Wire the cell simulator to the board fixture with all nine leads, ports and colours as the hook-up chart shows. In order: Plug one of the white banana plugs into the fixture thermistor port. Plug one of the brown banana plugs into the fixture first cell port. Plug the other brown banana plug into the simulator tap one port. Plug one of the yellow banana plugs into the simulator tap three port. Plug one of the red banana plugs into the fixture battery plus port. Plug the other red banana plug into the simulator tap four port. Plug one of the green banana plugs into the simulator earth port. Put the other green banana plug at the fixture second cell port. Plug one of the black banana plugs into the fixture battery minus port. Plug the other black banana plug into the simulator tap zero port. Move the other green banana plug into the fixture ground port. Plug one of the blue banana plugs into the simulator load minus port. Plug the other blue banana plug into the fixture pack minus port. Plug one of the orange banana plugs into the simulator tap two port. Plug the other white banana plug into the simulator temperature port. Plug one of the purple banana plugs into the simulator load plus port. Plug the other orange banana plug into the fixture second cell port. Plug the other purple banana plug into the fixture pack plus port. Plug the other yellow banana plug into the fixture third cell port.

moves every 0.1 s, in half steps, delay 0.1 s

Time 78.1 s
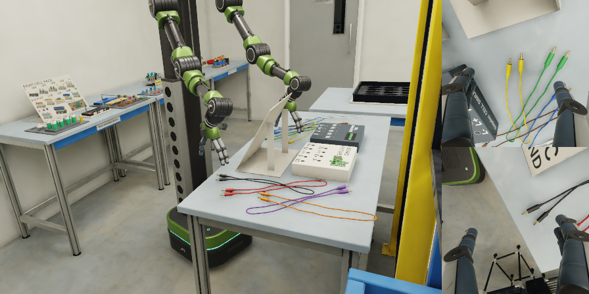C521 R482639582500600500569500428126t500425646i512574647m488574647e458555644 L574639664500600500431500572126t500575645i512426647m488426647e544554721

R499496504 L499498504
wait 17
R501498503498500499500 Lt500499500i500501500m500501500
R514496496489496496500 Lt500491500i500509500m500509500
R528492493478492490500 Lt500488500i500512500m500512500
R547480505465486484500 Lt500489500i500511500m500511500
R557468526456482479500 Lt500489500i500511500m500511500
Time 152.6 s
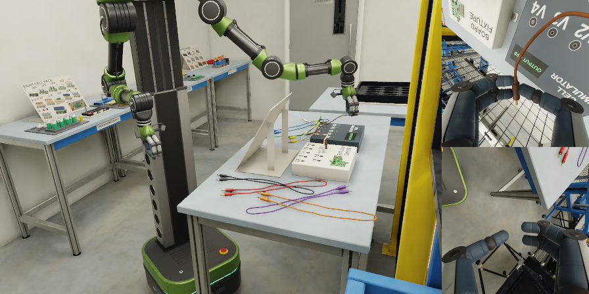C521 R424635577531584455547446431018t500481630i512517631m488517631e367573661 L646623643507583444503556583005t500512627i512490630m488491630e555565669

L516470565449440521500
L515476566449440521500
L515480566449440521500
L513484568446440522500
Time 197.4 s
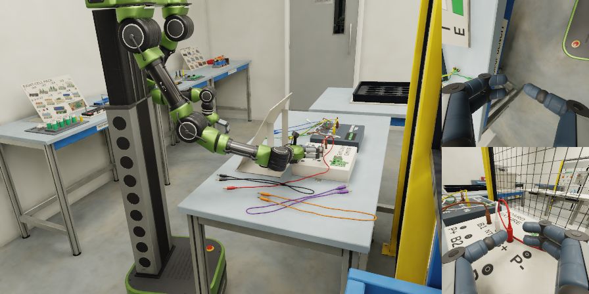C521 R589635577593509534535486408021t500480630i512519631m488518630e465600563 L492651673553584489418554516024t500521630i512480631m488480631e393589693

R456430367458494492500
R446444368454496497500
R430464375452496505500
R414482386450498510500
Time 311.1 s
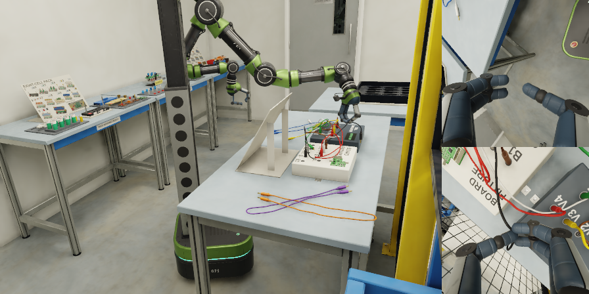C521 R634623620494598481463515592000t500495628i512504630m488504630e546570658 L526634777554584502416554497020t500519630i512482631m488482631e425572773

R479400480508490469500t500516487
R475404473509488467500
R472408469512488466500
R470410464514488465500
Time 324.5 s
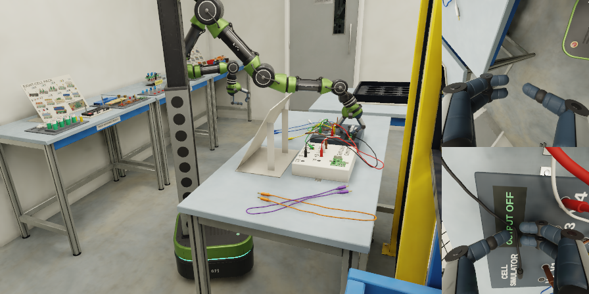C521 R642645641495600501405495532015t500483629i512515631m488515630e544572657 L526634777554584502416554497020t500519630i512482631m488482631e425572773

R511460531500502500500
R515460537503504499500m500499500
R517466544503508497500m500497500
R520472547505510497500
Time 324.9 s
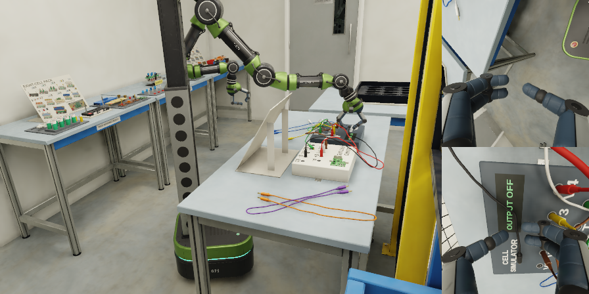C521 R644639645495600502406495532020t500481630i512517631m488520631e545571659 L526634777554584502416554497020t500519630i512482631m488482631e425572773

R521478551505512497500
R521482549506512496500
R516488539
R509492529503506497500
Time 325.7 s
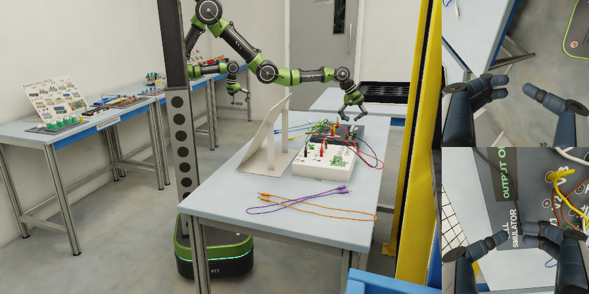C521 R650634657499600506409496541019t500481630i512517631m488518630e548569663 L526634777554584502416554497020t500519630i512482631m488482631e425572773

R499514510494498504500
R499530521490496511500t500503498i500498499m500498499
R501540528487494514500t500501500i500499500m500500501
R500542525487494513500t500503499i500498499m500498499
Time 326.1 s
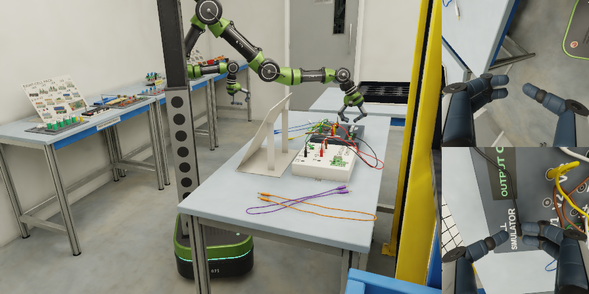C521 R650638659495600503408494540017t500483629i512517630m488517630e550567664 L526634777554584502416554497020t500519630i512482631m488482631e425572773

R498536518491496508500t500504498i500496499m500497499
R497528509t500500501i500500501m500499500
R497516501i500501501
R496510499
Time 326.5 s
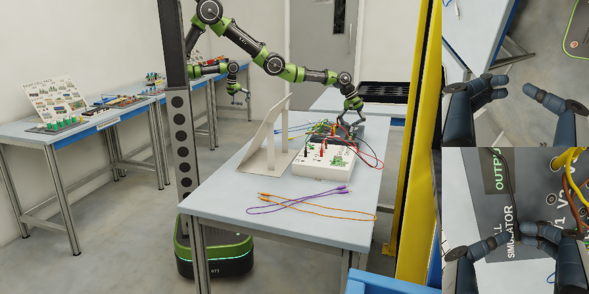C521 R650644662490599498408492538013t500485628i512515630m488515630e556561667 L526634777554584502416554497020t500519630i512482631m488482631e425572773

R498504499
hold
hold
hold
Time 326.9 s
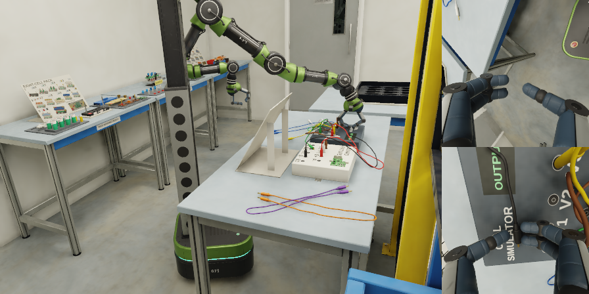C521 R650645662490599498408492538015t500483630i512516631m488516630e557560667 L526634777554584502416554497020t500519630i512482631m488482631e425572773

hold
hold
hold
R496498501t500505500i500495500m500495500
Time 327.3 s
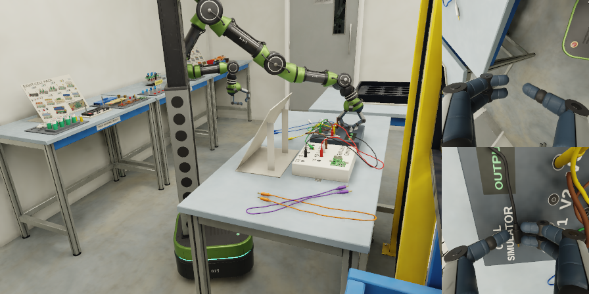C521 R650645662490599498408492538015t500483630i512516631m488516630e557560667 L526634777554584502416554497020t500519630i512482631m488482631e425572773

R496500501
Rt500505500i500495500m500495500
Rt500501500m500495500
Rt500502498i500498498m500499499
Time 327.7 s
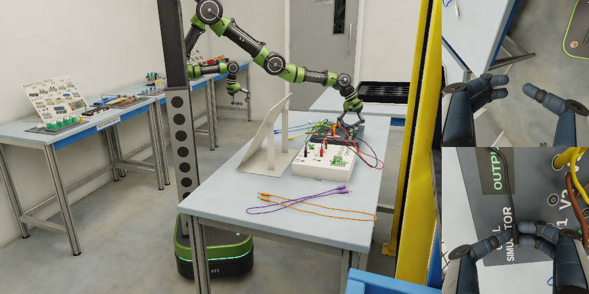C521 R650645662490600498408492538008t500487630i512512631m488512631e557560667 L526634777554584502416554497020t500519630i512482631m488482631e425572773

Rt500506496i500496497m500497498
Rt500509494i500494496m500495496
R498496499t500509495m500494497
R500484500i500493497
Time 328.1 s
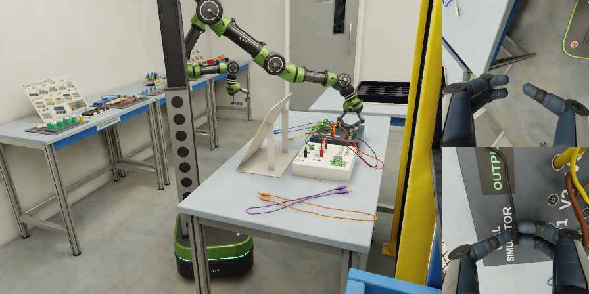C521 R650645662490599498408492538006t500488629i512512630m488511630e557560667 L526634777554584502416554497020t500519630i512482631m488482631e425572773

R501468503500498500500m500494497
R503440505
R502416511500500500500
R500398525497502501500
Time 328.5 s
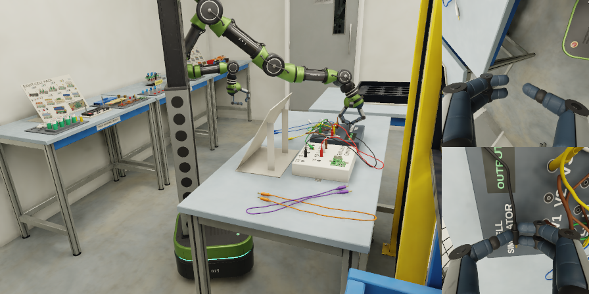C521 R650639663490600498408492537005t500489628i512512631m488511630e555562667 L526634777554584502416554497020t500519630i512482631m488482631e425572773

R498392544495504503500
R490394566490504503500
R484398583487502502500
R477408592483500501500
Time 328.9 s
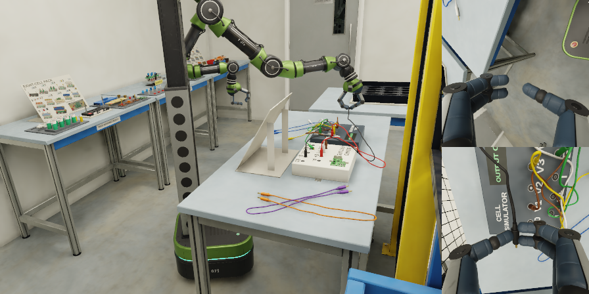C521 R650621671490599494408493540005t500489628i512512631m488511630e553564671 L526634777554584502416554497020t500519630i512482631m488482631e425572773

R477418585480500497500
R483434564477498492500
R490452541475496487500
R491476520467490485500
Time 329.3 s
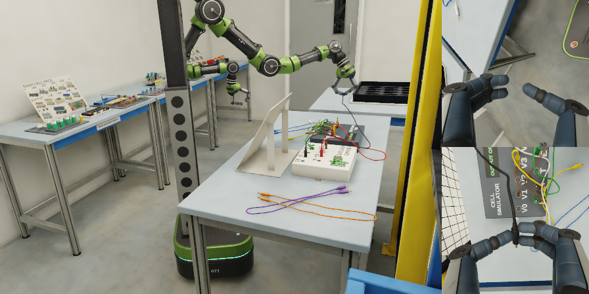C521 R647607684493598482408500539005t500489628i512512631m488511630e552564680 L526634777554584502416554496020t500519630i512482631m488482631e425572773

R491496508460486482500
R487512500450478481500
R485522495442472478500
R482530490438464479500
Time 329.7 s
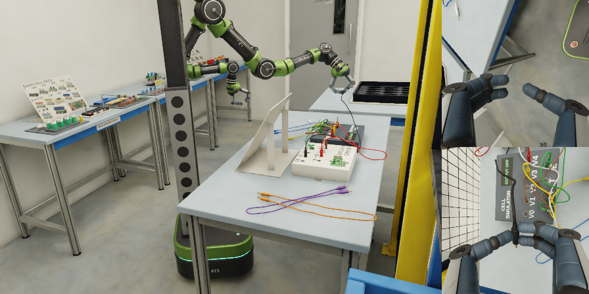C521 R646607685506591458406519528005t500489628i512512631m488511630e546568684 L526634777554584502416554497020t500519630i512482631m488482631e425572773

R483536488433456479500
R484538486432450483500
R486540487431444485500
R486540485434444488500
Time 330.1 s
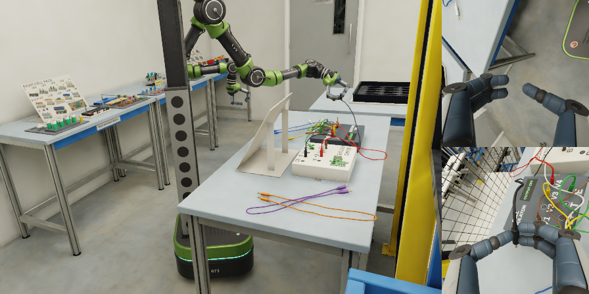C521 R644612682530567432406534492005t500489628i512512631m488511630e533577685 L526634777554584502416554496020t500519630i512482631m488482631e425572773

R489540483437444491500
R491540484443448493500
R492544485448452497500
R493552489448458510500
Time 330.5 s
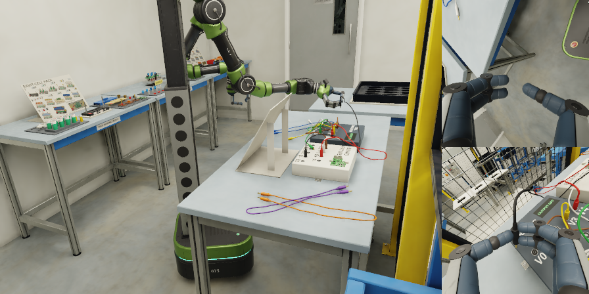C521 R643618680556537426417528451005t500489628i512512631m488511630e521584680 L526634777554584502416554497020t500519630i512482631m488482631e425573773

R495560490447466520500
R496564492452476522500
R496566494466486518500
R499552497484494509500
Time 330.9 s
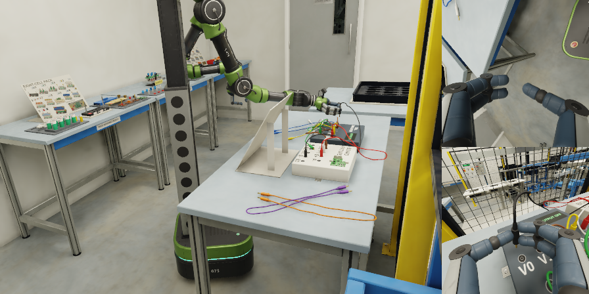C521 R643629678567522429427502431005t500489628i512512631m488511630e517586676 L526634777554584502416554497020t500519630i512482631m488482631e425573773

R501534498497498503500
R500516500503500499500
R498506499
hold
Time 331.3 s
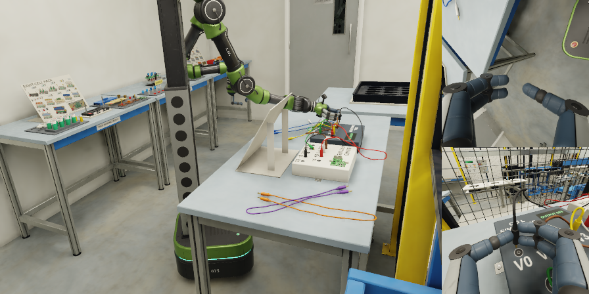C521 R643635678568521430428498430005t500489628i512512631m488511630e520585677 L526634777554584502416554497020t500519630i512482631m488482631e425573773

hold
hold
hold
R499500497
hold
hold
R499498497
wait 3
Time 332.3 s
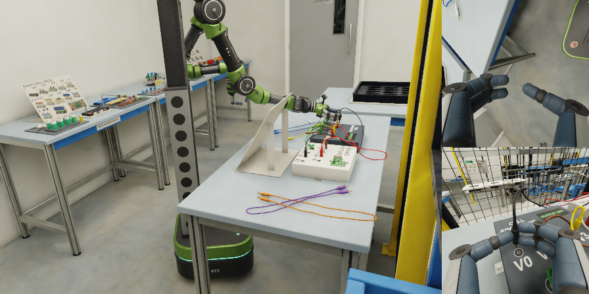C521 R643635678568521430428498430005t500489628i512512631m488511630e520585677 L526634777554584502416554497020t500519630i512482631m488482631e425573773

R496504499497500501500
R494510498497500503500
R494514500
R496512501
R496512499
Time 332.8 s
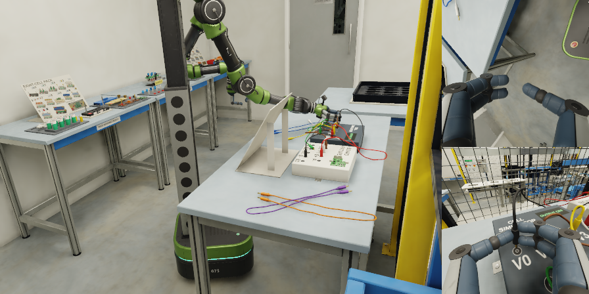C521 R643637678568521429428496430005t500489628i512512631m488511630e521584678 L526634777554584502416554497020t500519630i512482631m488482631e425573773

R496512499
R496512499
R498512499
R498508499
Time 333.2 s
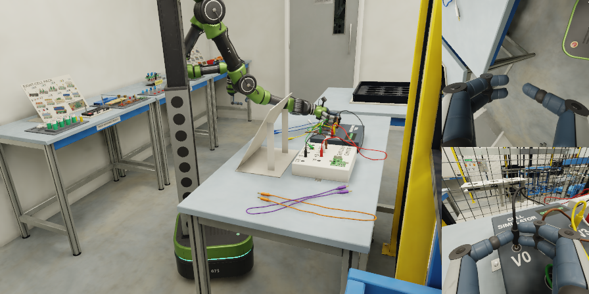C521 R643639678568521429428496430005t500489628i512512631m488511630e522584678 L526634777554584502416554497020t500519630i512482631m488482631e425573773

hold
hold
hold
R498508499t500512492i500490494m500491495
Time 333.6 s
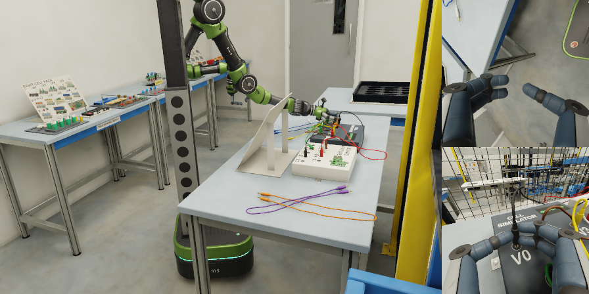C521 R643640678568521429428496430005t500489628i512512631m488511630e523583678 L526634777554584502416554497020t500519630i512482631m488482631e425573773

R498512499t500514490i500488493m500489493
R498518499t500514490
R498518499m500488493
R496522499500500500500t500513492
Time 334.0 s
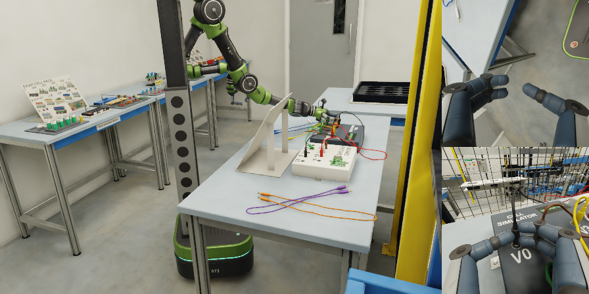C521 R643641678568521429428496430004t500490627i512512630m488511630e524583679 L526634777554584502416554497020t500519630i512482631m488482631e425573773

R496526499
hold
hold
hold
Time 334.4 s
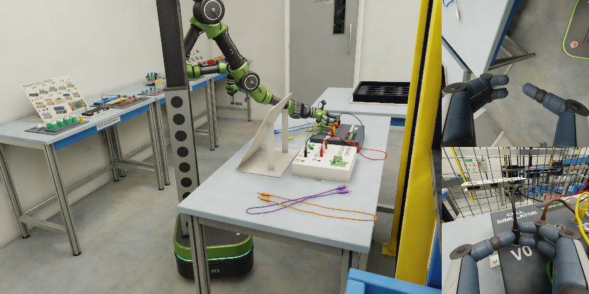C521 R643642678568520429428496430004t500491626i512513631m488512631e527581680 L526634777554584502416554497020t500519630i512482631m488482631e425573773

hold
hold
hold
R497508497
R497500497
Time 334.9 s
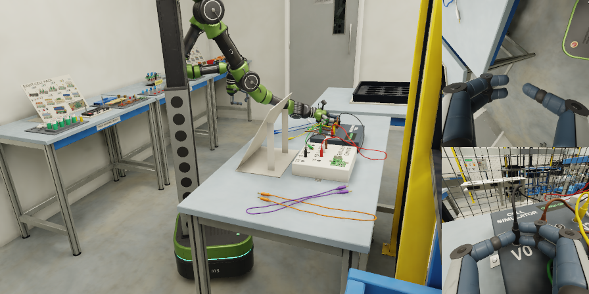C521 R643643678568520429428496430004t500492626i512513631m488512631e527581680 L526634777554584502416554497020t500519630i512482631m488482631e425573773

R497496497
R497494497
hold
hold
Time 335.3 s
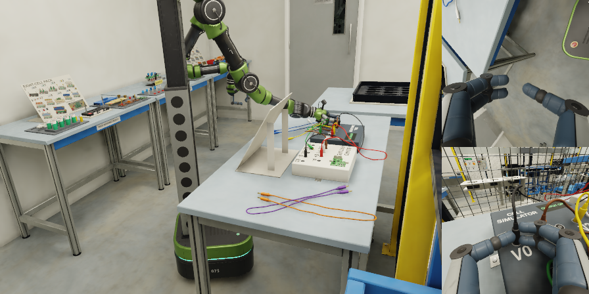C521 R643642678568521429428496430003t500491626i512513631m488512631e525582679 L526634777554584502416554496020t500519630i512482631m488482631e425573773

hold
R498496499
hold
hold
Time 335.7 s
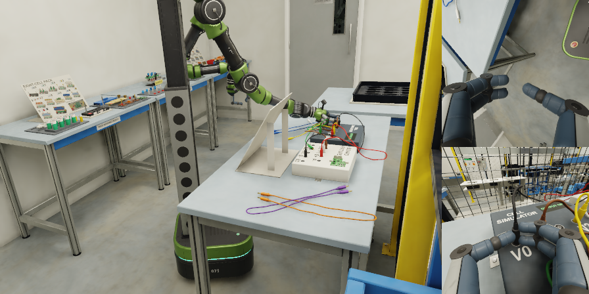C521 R643642678567521429428496430003t500491626i512513631m488511631e525583679 L526634777554584502416554496020t500519630i512482631m488482631e425573773

R498500499t500511493m500488493
R498502499t500506496i500491495m500492495
Rt500497500i500499498m500500498
R496500499t500490503i500505500m500506500
R490494505t500490503i500506500m500507500
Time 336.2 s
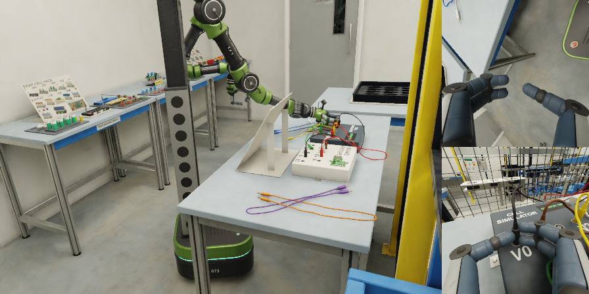C521 R643642678568521429428496430005t500490627i512513631m488511630e525582679 L526634777554584502416554497020t500519630i512482631m488482631e425572773

R483488513t500491503i500506500m500507501
R475480523t500496501i500503500m500505500
R469470530503502499500t500499500i500501500m500504500
R462444538515512499500t500501500i500499500
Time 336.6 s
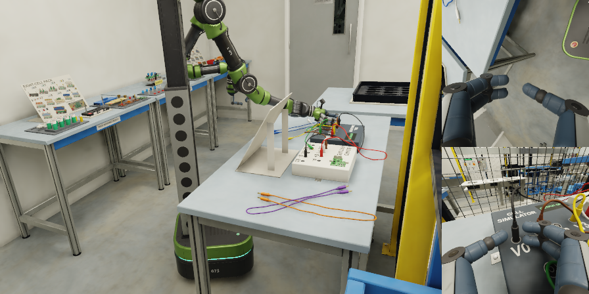C521 R641641680568521429428496430022t500480630i512519631m488519631e522584679 L526634777554584502416554497020t500519630i512482631m488482631e425573773

R460418543530524500500
R461408546542532501500m500499500
R464414543547536503500m500498500
R469428534552540503500m500497500
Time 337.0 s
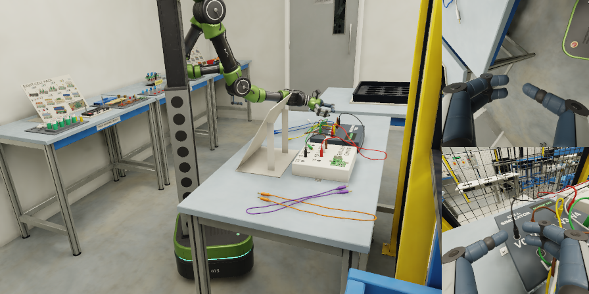C521 R634629687560531426421506439021t500481630i512518631m488521631e514586679 L526634777554584502416554497020t500519630i512482631m488482631e425573773

R476438526556544502500
R483450518560546503500
R488458511563548502500
R492468504564550503500
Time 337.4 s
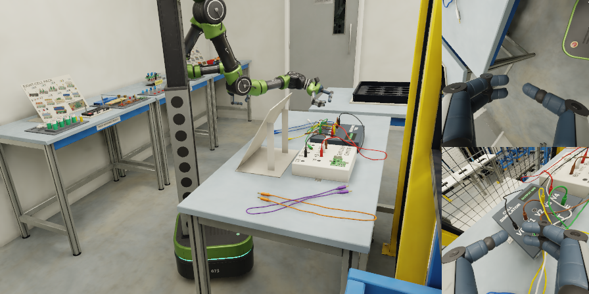C521 R629619692541557428409520464020t500481630i512518630m488518630e516585682 L526634777554584502416554496020t500519630i512482631m488482631e425573773

R494476500566552504500
R499484496568552504500
R501490492569554502500
R504496489566552504500
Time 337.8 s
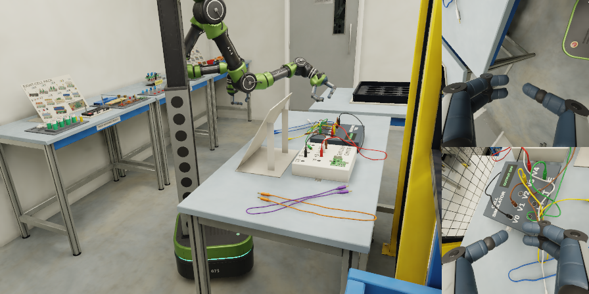C521 R628615693520583447403525503020t500481630i512518630m488518630e523582684 L526634777554584502416554496020t500519630i512482631m488482631e425573773

R505500485564550503500
R503500486554542502500
R502500488540530501500
R500500494523518501500
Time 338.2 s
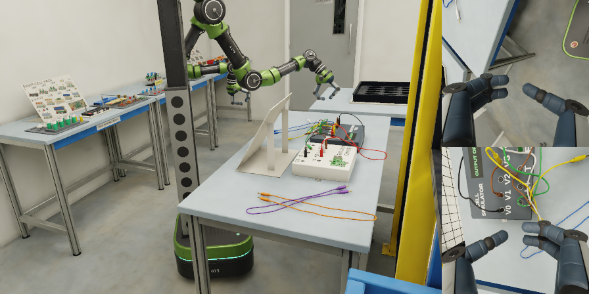C521 R629615692507597479409515539020t500481630i512518630m488518630e529580681 L526634777554584502416554497020t500519630i512482631m488482631e425573773

hold
R498500499
hold
R498500499500500500500
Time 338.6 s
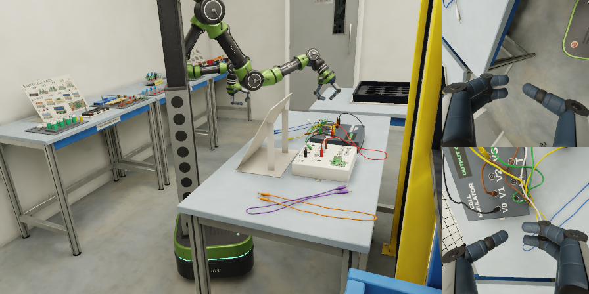C521 R629616691505599488413510548020t500481630i512518630m488518630e530580679 L526634777554584502416554497020t500519630i512482631m488482631e425573773

hold
hold
hold
hold
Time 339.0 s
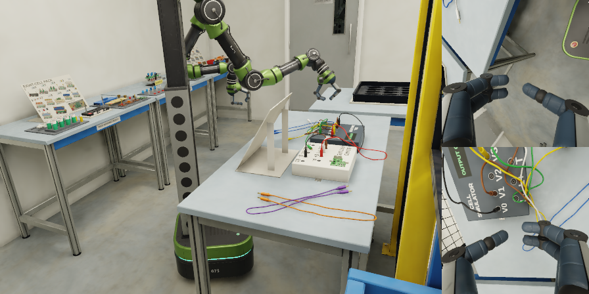C521 R629616691505599488413510548020t500481630i512518630m488518630e530580679 L526634777554584502416554497020t500519630i512482631m488482631e425573773

hold
hold
hold
hold
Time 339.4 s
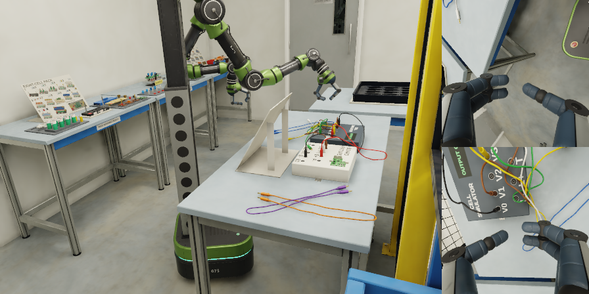C521 R629616691505599488413510548020t500481630i512518630m488518630e530580679 L526634777554584502416554497020t500519630i512482631m488482631e425573773

hold
hold
hold
hold
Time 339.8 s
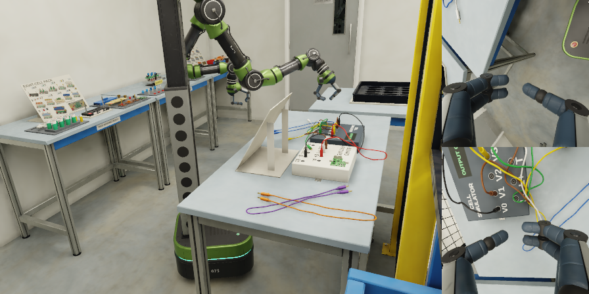C521 R629616691505599488413510548020t500481630i512518630m488518630e530580679 L526634777554584502416554497020t500519630i512482631m488482631e425573773

hold
hold
hold
hold
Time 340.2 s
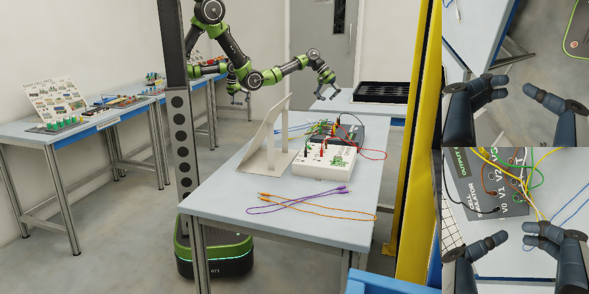C521 R629616691505599488413510548020t500481630i512518630m488518630e530580679 L526634777554584502416554497020t500519630i512482631m488482631e425573773

hold
hold
hold
hold
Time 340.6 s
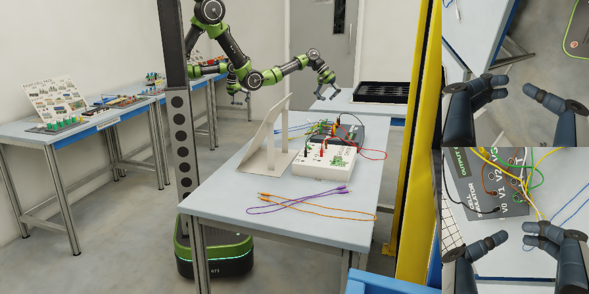C521 R629616691505599488413510548020t500481630i512518630m488518630e530580679 L526634777554584502416554497020t500519630i512482631m488482631e425573773

hold
hold
hold
hold
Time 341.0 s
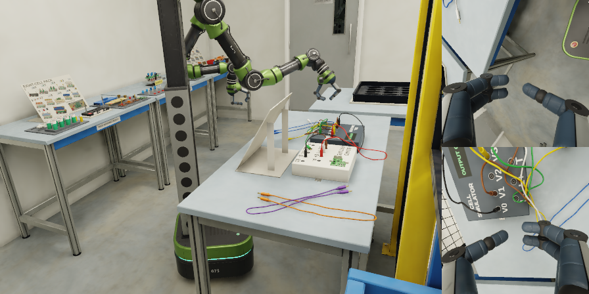C521 R629616691505599488413510548020t500481630i512518630m488518630e530580679 L526634777554584502416554497020t500519630i512482631m488482631e425573773

hold
hold
hold
hold
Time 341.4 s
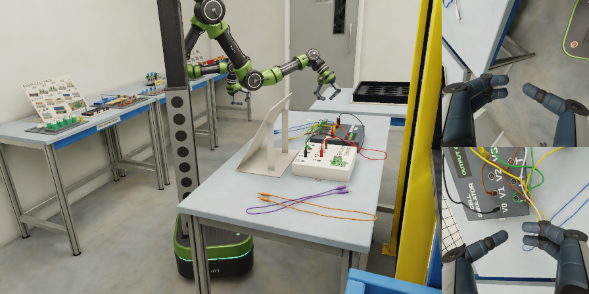C521 R629616691505599488413510548020t500481630i512518630m488518630e530580679 L526634777554584502416554497020t500519630i512482631m488482631e425573773

hold
hold
hold
hold
